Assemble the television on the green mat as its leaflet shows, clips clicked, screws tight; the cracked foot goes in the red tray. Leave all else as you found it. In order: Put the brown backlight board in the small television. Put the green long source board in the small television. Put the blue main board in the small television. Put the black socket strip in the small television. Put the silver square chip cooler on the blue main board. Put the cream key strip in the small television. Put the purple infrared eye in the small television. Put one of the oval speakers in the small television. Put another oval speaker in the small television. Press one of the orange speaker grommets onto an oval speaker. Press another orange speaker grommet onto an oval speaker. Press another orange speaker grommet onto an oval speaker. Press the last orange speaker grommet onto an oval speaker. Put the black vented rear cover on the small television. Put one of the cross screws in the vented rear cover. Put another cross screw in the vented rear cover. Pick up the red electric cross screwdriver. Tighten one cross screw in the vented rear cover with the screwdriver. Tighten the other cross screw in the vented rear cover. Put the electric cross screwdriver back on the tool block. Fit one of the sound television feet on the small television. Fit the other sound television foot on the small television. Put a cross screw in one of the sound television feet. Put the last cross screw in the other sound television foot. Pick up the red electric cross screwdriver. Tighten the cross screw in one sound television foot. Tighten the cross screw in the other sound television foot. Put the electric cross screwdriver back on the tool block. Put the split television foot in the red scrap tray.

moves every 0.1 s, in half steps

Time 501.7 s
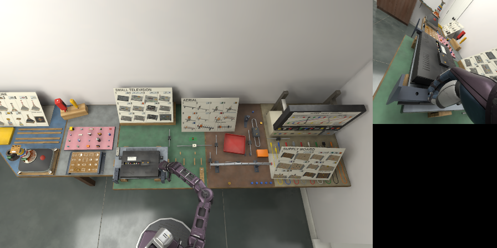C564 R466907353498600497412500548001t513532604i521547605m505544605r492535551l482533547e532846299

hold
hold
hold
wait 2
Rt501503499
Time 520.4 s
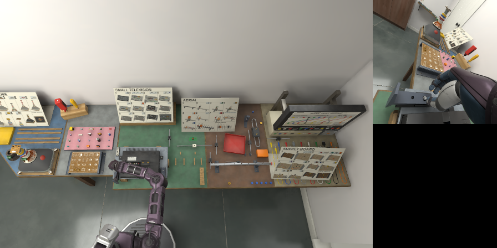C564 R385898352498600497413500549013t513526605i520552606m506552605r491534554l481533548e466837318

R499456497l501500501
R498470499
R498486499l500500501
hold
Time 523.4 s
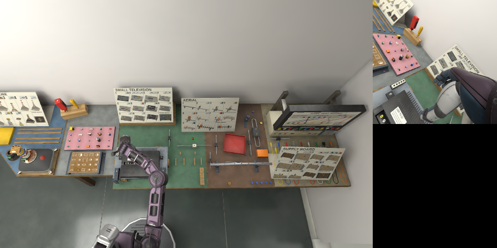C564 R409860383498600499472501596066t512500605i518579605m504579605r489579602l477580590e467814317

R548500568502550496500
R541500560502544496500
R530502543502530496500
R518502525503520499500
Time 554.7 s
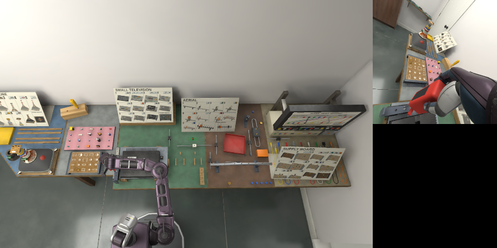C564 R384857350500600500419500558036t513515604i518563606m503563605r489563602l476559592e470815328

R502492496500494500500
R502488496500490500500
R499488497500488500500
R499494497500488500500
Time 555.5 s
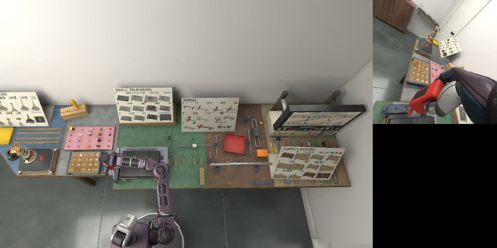C564 R384855350501600500411501546036t513515604i517563605m503563605r489563602l476559592e471816328

R499496497500498500500
R499498497500506500500
R499498497501514498500
R499498497503514499500
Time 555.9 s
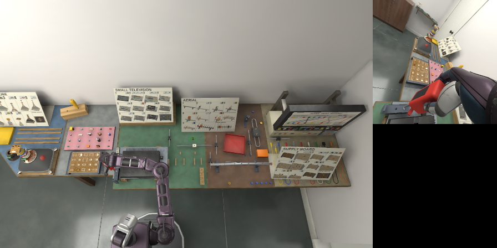C564 R384856350501600500413501549036t513515604i517563605m503563605r489563602l476559592e471816328

hold
R499496497500504500500
hold
Rt501535487r500496500
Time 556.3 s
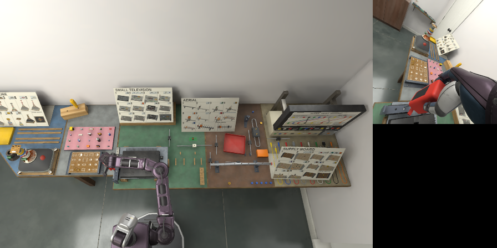C564 R384855350501600500415501553036t513515604i517563605m503563605r489563602l476559592e470816328

hold
R499494497502502501500
R499490497500506500500
R499488497500510500500
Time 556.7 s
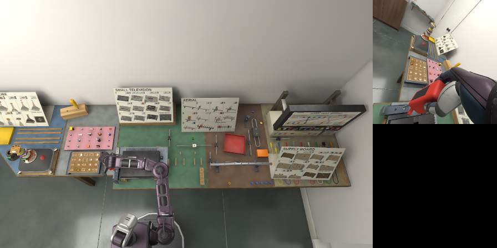C564 R384855350501600500416501555036t512515604i517563605m503563605r489564602l476559592e470815328

R497492496500512500500
R497496496500512500500
R499498497500512500500
R499498497501512498500
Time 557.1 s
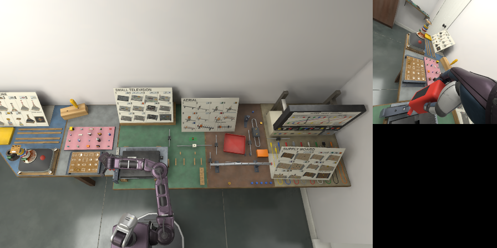C564 R384854350500600499421501561036t512515604i517563605m503563605r489564602l476559592e470814328

R499496497501512498500
hold
R499496497502498501500
R501498498502490501500
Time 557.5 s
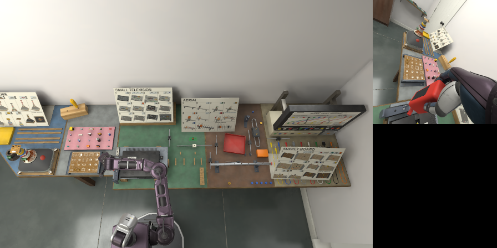C564 R384854350501600500423501564036t512515604i517563605m503563605r489564602l476559592e469813327

R501498498500486500500
R499496497500488500500
R499496497500492500500
hold
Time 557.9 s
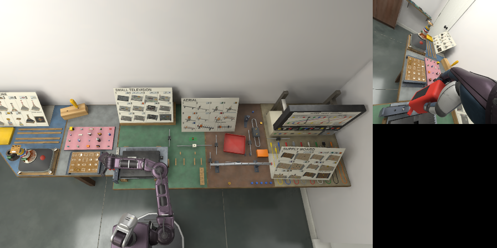C564 R384854350501600500419500558036t512515604i517563605m503563605r489564602l476559592e470814328

hold
hold
R504492497
R508488497
R526488498500502500500
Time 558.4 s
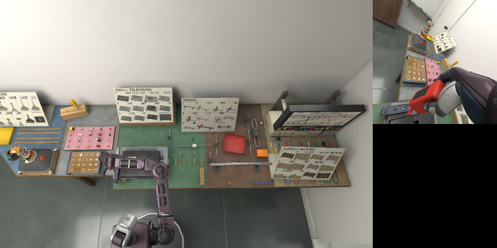C564 R385853350501600500418501558036t512515604i517563605m503563605r489564602l476559592e470814328

R546492499500504500500
R574494500503504499500e572490501
R595494500503504499500e594490497
R611494499501506498500e604490491
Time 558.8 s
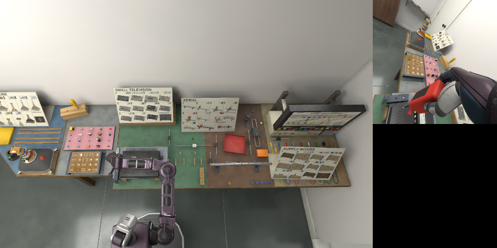C564 R397852350501600501420500560036t512515604i517563605m503563605r489564602l476559592e483813328

R619494501501506498500
R622494500501506498500
R622496500501506498500
R622496500501508498500
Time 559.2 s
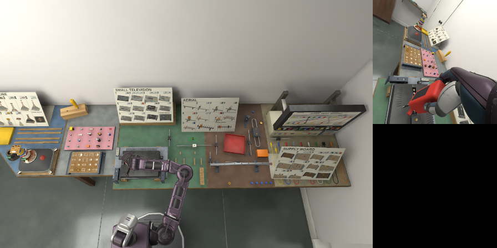C564 R421852350501600502423499563036t512515604i517563605m503563605r489564602l476559592e505813324

R622496500501508498500e606504452
R623494501502506496500
R622494500502506496500
R610494501501506498500
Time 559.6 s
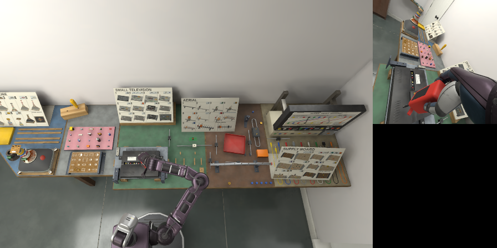C564 R445851351502600504426499567036t512515604i517563605m503563605r489564602l476559592e525815313

R595496500501506498500
R574500500501504498500
R559504499
R541518499501502498500
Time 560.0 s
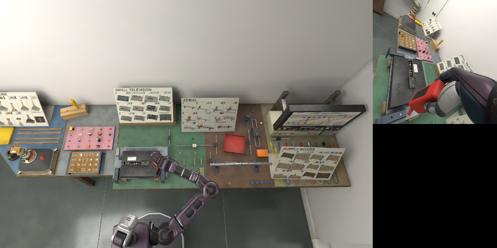C564 R461852351502600504428499569036t512515604i517563605m503563605r489564602l476559592e536818304

R528532499
R512536499
R503528499
R496514498
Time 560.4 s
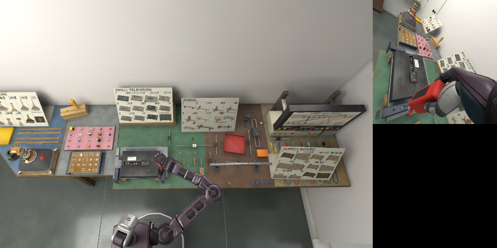C564 R465858351503600504428499569036t512515604i517563605m503563605r489564602l476559592e539822301

R497504496
hold
hold
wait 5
R496496498
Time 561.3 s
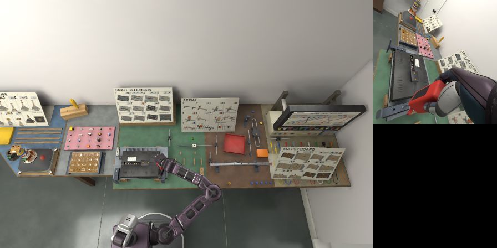C564 R465859351503600504428499569036t512515604i517563605m503563605r489564602l476559592e539822301

Re501494498
hold
R496498498
hold
hold
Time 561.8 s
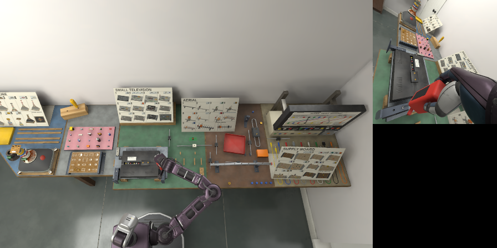C564 R464859351503600504428499569036t512515604i517563605m503563605r489564602l476559592e538822301

R498498499t501535488r499495499
R498502504
R499504506
R498504504
R498502499
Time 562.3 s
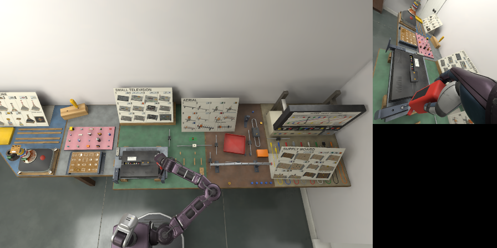C564 R465860352503600504428499569036t511514604i516563605m503563605r488563602l476559592e538822302

R499502497
R498502499
R498502499
R496502498
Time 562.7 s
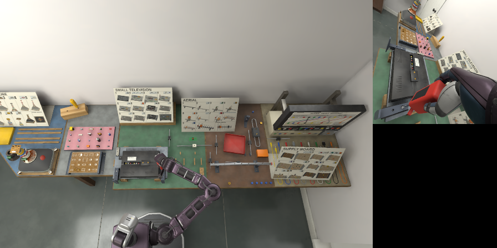C564 R465861352503600504428499569036t511514604i516563605m503563605r488563602l476559592e538823302

hold
R497500496
R499500497
R499502497
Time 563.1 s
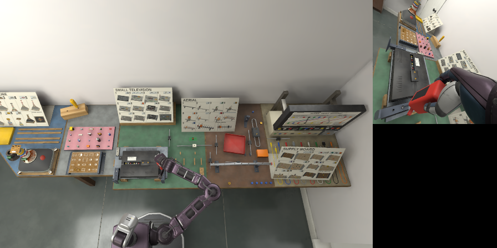C564 R465862352503600504428499569036t511514604i516563605m503563605r488563602l476559592e538823302

R498502499
R496504498
hold
R498498499
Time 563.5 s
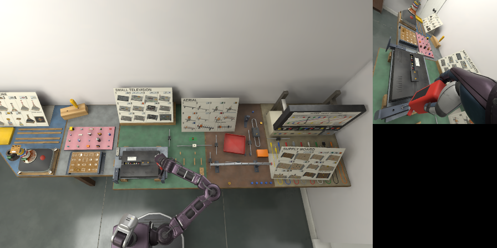C564 R464862352503600505428499569036t511514604i516563605m503563605r488563602l476559592e538823302

hold
hold
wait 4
R496504498
R496506498
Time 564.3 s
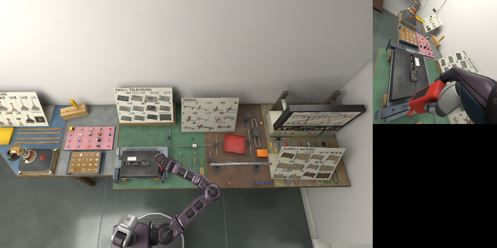C564 R465862352503600504428499570036t511514604i516563605m503563605r488563602l476559592e538823302

R497508496
R499510497
R500510500
hold
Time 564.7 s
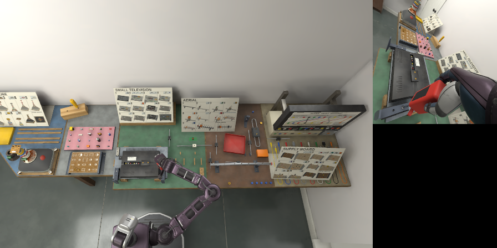C564 R464862352503600505428499569036t511514604i516562605m503563605r488564602l476559592e538823302

hold
R498510499
R498512499
Rt504535488i501481495r501495499
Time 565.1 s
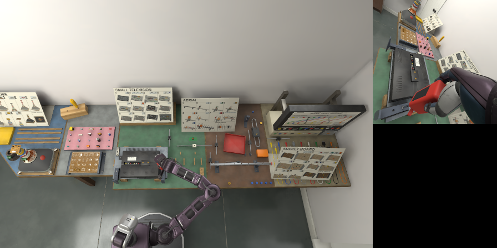C564 R464862352503600505428499569036t510514604i516562605m503563605r488564602l476559592e538823302

R500510500
hold
hold
hold
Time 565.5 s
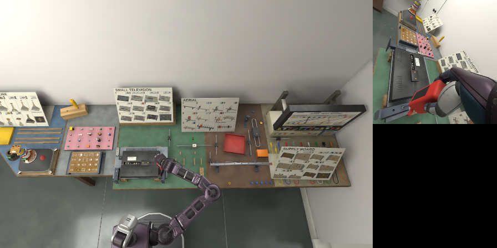C564 R464862352503600505428499569036t511514604i518562605m504563605r488564602l476559592e538823302

R500510500
hold
R500512500
hold
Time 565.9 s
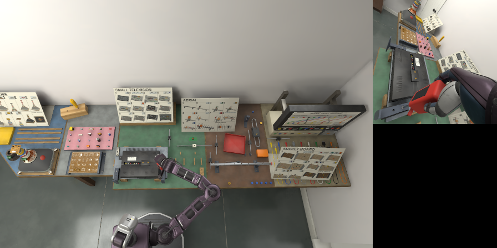C564 R464862352503600505428499569036t511514604i518562605m504563605r489564602l476559592e538824302

hold
hold
Rt504536488
hold
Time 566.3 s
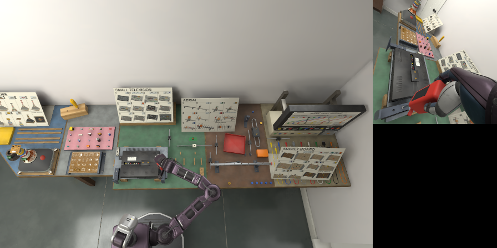C564 R464863352503600505428499569036t511514604i518562605m504563605r489564602l476559592e538824302

hold
hold
hold
hold
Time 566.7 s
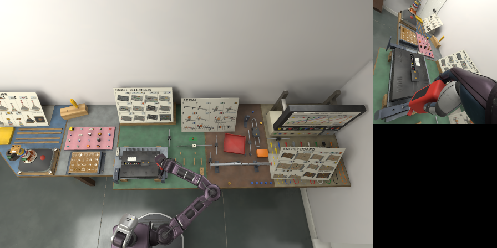C564 R465863352503600505428499569036t512514604i518562605m504563605r489563602l476559592e538824302

hold
R497510501
hold
R500512500
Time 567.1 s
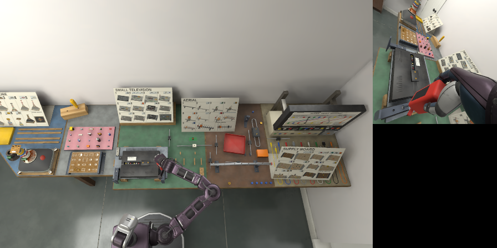C564 R464863352503600505428499569036t512514604i518562605m504563605r489563602l476559592e538824302

Rt505536488i499481495r501495499
R500510500
hold
hold
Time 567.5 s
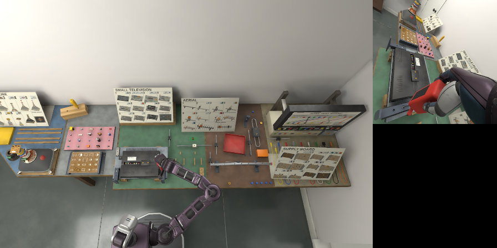C564 R464863352503600505428499569036t514514605i517563605m504563605r489563601l476559592e538824302

R500512500
hold
R500510500
hold
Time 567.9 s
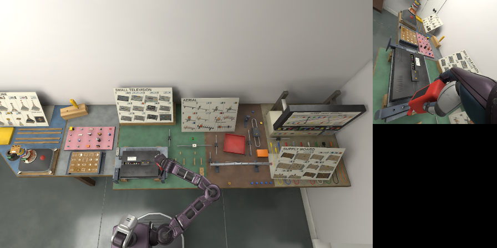C564 R464863352503600505428499569036t514514605i517563605m504563605r489563601l476559592e538824302

hold
Rt502536488m500489497
R498510499
hold
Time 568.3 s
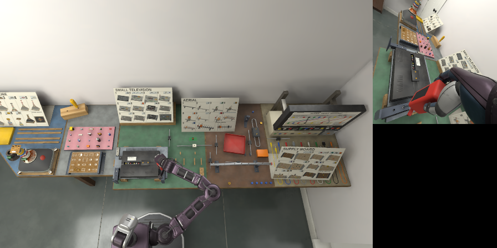C564 R464863352503600505428499569036t511514604i518562605m504563605r489564602l476559592e538824302

hold
R501512503
Rt513537487i499484495m499488496r500494499
Rt517537487i498486496
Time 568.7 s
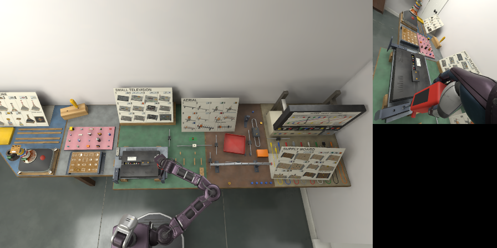C564 R464864352503600505427498568035t500514603i519558605m505564605r489566602l476559592e538824302

Rt521538487
hold
R501510503t524538487i498488497
Rt525539487
Rt526539486
hold
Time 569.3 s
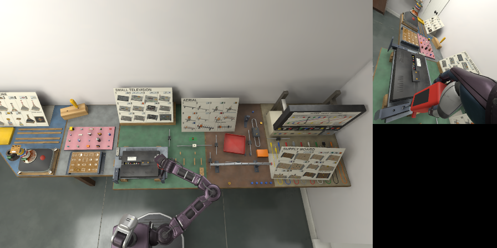C564 R464864352502600505426498567035t501513603i518559605m505564605r489567602l476559592e539824301

hold
R501508503
R501504503
R502502501498498499500
R502502501498486499500
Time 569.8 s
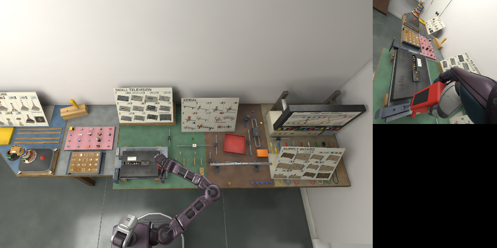C564 R464863352502600505424499565036t503513604i518559605m505564605r489566602l476559592e539824301

R502500501500478500500
R500498500500474500500
R499498497500472500500t521539485i499484495m498488496r500494499
R499496497500472500500
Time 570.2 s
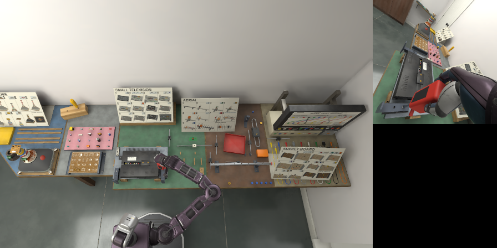C564 R465863352501600505412499548036t511514604i517562605m503564605r488564602l476559592e539825301

R499494497500472500500
R499494497500474500500t515537485m499488497
R497492496500476500500
R497492496502478501500t511536486i499480495m500489497r501496500
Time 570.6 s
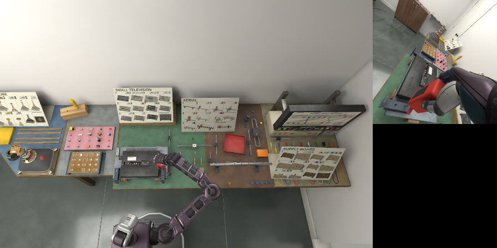C564 R465863352501600504405499530036t519515604i517563605m502563605r488561601l476559592e538826303

R497490496502476501500
R499490497502476501500
R499490497500478500500t505534487i500478494r501497499
R499488497500484500500t502533488r501497499
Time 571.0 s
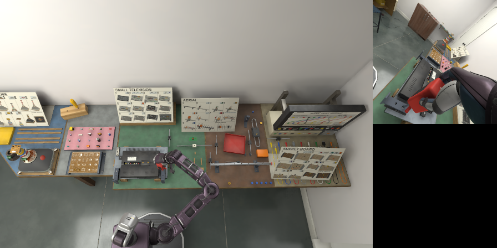C564 R465863352500600505401499514034t524517604i516565606m502562605r489559602l476559592e537828304

R497488496500490500500t499533488
R498486495500494500500t497533488
Rt496533488i500477494m501491497
Rt494532488
